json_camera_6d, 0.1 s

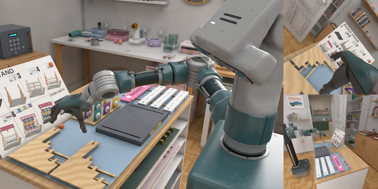R -254 104 940, -21 81 54, -95 -31 10, 96, tips 15 -12 123, 24 105 124, 6 106 125, -10 40 66, -21 39 60. Base. Camera 624, 4 -91 -40
{"arm": {"position": [-0.254, 0.104, 0.940], "rotation": [-0.250, 0.491, -0.834, -0.945, -0.310, 0.101], "gripper": 0.096, "thumb": [0.015, -0.012, 0.123], "index": [0.024, 0.105, 0.124], "middle": [0.006, 0.106, 0.125], "ring": [-0.010, 0.040, 0.066], "little": [-0.021, 0.039, 0.060]}, "base": [0.000, 0.000, 0.000]}

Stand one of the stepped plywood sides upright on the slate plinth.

{"arm": {"position": [-0.227, 0.124, 0.953], "rotation": [-0.378, 0.395, -0.837, -0.921, -0.254, 0.297], "gripper": 0.096, "thumb": [0.015, -0.012, 0.123], "index": [0.024, 0.105, 0.124], "middle": [0.005, 0.106, 0.125], "ring": [-0.010, 0.040, 0.066], "little": [-0.021, 0.039, 0.060]}, "base": [0.000, 0.000, 0.000]}
